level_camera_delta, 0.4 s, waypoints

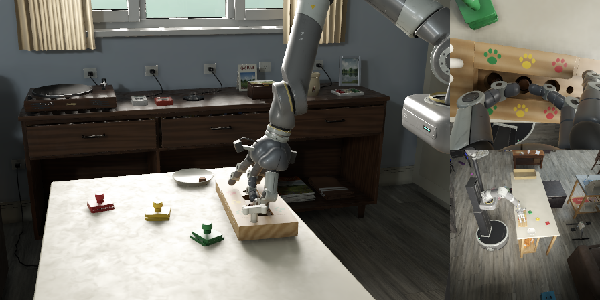R 77 529 1231, -28 96 -3, -26 -5 96, 15, tips 0 -21 157, 30 114 166, 0 17 161, -30 115 165. Base. Camera 563, 0 30 95, 100 0 0

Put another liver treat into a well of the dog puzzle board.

R500500500500500500510t500495500i500504497m500506500r500503497 B500500500
